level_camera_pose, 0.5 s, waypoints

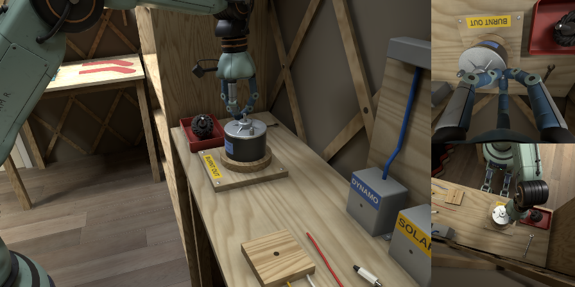R 37 316 726, 3 100 -10, 29 8 95, 5, tips 0 -11 146, 8 5 146, -9 6 146. Base. Camera 442, -3 48 88, 100 6 0
R509579432503600490529508595005t500500500i500500500m500500500 B500500500

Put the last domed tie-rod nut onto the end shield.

R509579432503600491599499517000t500509496i486494491m512492492
